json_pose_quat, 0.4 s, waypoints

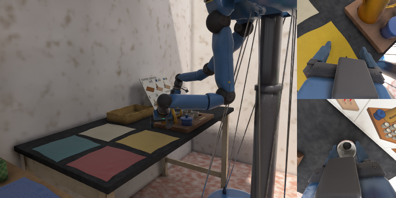R 659 -322 841, 17 20 -96, 77 -64 0, 55. L 363 305 865, 45 -50 -74, -75 -67 0, 94. Base. Camera -350 1354 1255, 59 -78 -18, -80 -60 -3
{"right": {"position": [0.659, -0.322, 0.841], "rotation": [0.057, -0.898, -0.419, -0.119], "gripper": 0.055}, "left": {"position": [0.363, 0.305, 0.865], "rotation": [0.147, 0.851, -0.382, 0.329], "gripper": 0.094}, "base": [0.000, 0.000, 0.000]}

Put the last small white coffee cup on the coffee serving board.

{"right": {"position": [0.659, -0.322, 0.854], "rotation": [0.057, -0.899, -0.417, -0.121], "gripper": 0.052}, "left": {"position": [0.363, 0.305, 0.866], "rotation": [0.144, 0.854, -0.378, 0.327]}}
